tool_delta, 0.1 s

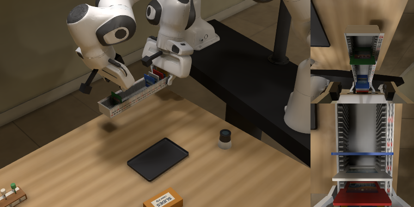R -9 792 1258, -24 94 -24, -69 0 72, 57. L -155 715 1117, 25 94 24, -69 0 72, 64. Camera 1675, -2 58 81, 100 4 0

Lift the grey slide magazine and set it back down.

R504500491500500500490 L500500500
